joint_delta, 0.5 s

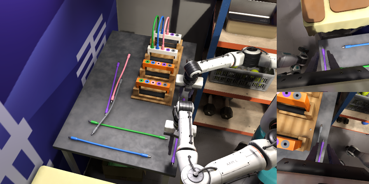R joints 79 -12 -81 55 63 -100 -60, 520 57 68, 13 -19 -97, -83 -56 0, 36. L joints 85 69 -93 121 83 -99 -8, 345 360 69, -13 22 -97, 86 51 0, 36. Torso joints 297. Base. Camera 104 847 1120, 44 -46 -77, -72 -70 0

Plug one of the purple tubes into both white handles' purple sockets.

R465494479486478538482490 L455492481482461546515494 B500500500
